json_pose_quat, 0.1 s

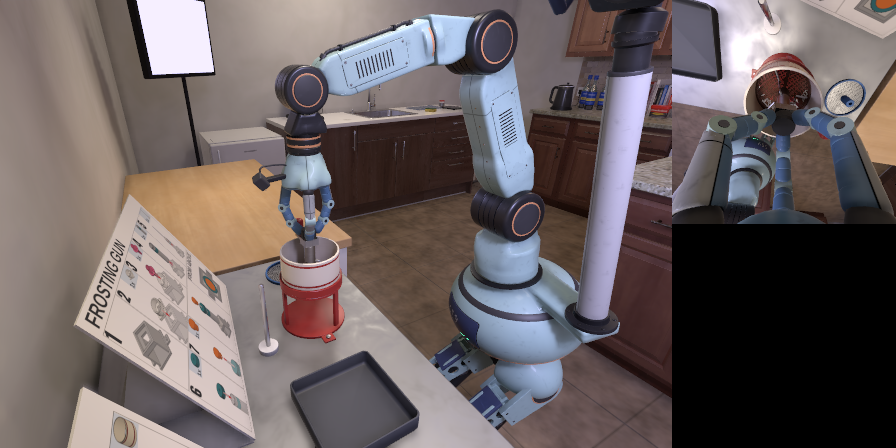R 437 72 210, 0 -1 -100, -1 -100 1, 22, tips 0 -19 146, 16 10 146, -17 9 146. Base. Camera 492 681 498, -16 -89 -42, -98 18 -2
{"arm": {"position": [0.437, 0.072, 0.210], "rotation": [0.004, 1.000, -0.005, 0.001], "gripper": 0.022, "thumb": [0.000, -0.019, 0.146], "index": [0.016, 0.010, 0.146], "middle": [-0.017, 0.009, 0.146]}, "base": [0.000, 0.000, 0.000]}

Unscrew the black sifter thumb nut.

{"arm": {"position": [0.437, 0.072, 0.211], "rotation": [0.001, 0.972, 0.237, -0.002], "gripper": 0.007, "thumb": [0.000, -0.008, 0.140], "index": [0.001, 0.001, 0.138], "middle": [-0.001, 0.001, 0.138]}}
